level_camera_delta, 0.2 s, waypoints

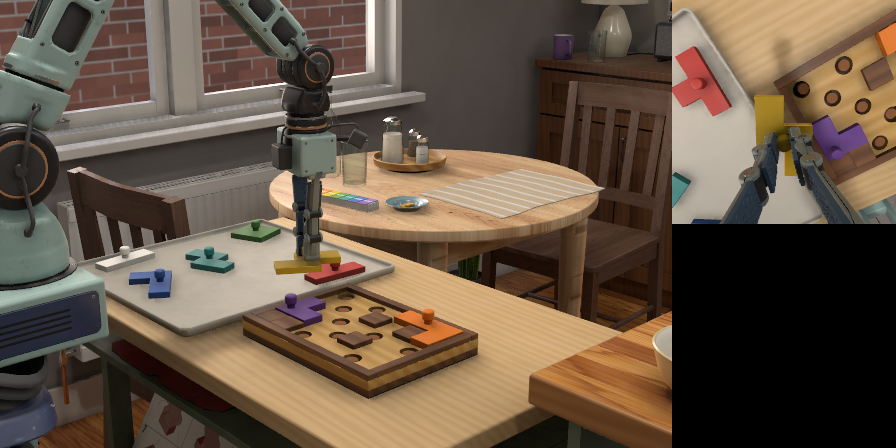R -50 472 1468, -1 100 0, 43 0 -90, 16. Base. Camera 578, 0 29 96, 100 1 0

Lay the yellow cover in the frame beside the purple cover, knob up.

R522501473499469499495 B500500500
